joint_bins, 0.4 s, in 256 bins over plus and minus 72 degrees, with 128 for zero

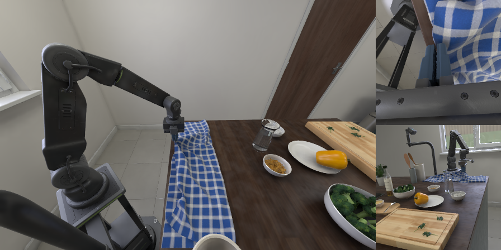R joints 3 18 113 0 50 132, 383 -69 69, 0 0 -100, 71 -70 0, 2. Camera 83 -440 492, 59 55 -59, 69 -73 0

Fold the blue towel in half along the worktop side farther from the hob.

126 129 132 128 123 130 14
